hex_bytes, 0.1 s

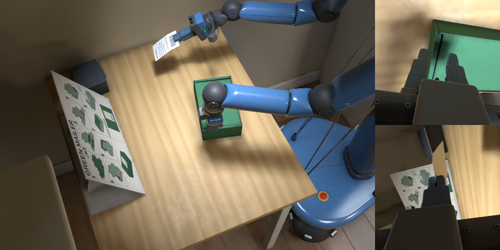R -75 1292 1130, -89 43 -17, 42 90 8, 0. L 43 1357 805, -2 99 14, -14 -14 98, 30. Base. Camera 1468, -3 86 51, 100 3 0

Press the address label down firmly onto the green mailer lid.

6FD8477827FD80A806FF8800800800800800800AE4800800800
